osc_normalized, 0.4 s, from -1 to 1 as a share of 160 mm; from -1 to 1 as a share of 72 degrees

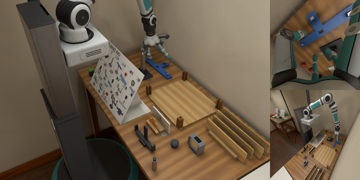R 575 166 111, 16 4 -99, -99 -2 -16, 75, tips 0 -53 147, 113 -37 129, 25 34 147, -24 34 147, -113 -36 129. Base. Camera -225 -1072 1024, 36 68 -64, 87 -49 -4

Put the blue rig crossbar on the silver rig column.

[0.012, 0.008, -0.160, -0.003, 0.023, 0.000, 0.26, 0.000, 0.065, -0.006, -0.006, -0.003, 0.002, -0.023, -0.033, -0.006, 0.019, -0.029, -0.006, 0.000, 0.000, 0.000, 0.000, 0.000, 0.000]
